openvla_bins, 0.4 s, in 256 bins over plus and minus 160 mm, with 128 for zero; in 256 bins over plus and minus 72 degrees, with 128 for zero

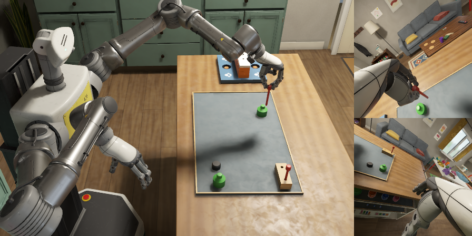R -144 173 1145, 2 77 64, 91 25 -33, 104, tips 9 -10 133, 25 112 135, 7 113 135, -11 113 131. L 366 -129 1460, 3 77 64, -100 4 0, 9, tips 16 -36 134, 26 -62 135, 6 -60 134, -11 -47 60. Base. Camera 1052, -2 -77 -63

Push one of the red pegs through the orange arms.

128 128 128 128 128 128 255 128 128 128 128 128 128 128 128 128 128 128 128 123 78 184 128 127 126 0 128 129 129 128 128 128 128 128 128 128 128 128 128 128 128
